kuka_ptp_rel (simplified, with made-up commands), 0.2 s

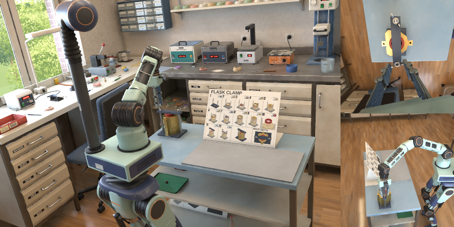R joints -15 57 36 59 -32 73 -65, 581 336 201, 0 -1 -100, -93 -38 0, 40. Torso joints 414. Base. Camera -871 -1050 893, 69 62 -36, 62 -77 -13

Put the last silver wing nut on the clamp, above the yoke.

PTP_REL {A1 0.14, A2 0.13, A3 -0.13, A4 0.64, A5 -0.09, A6 -0.72, A7 0.15}
GRIP(32.4)
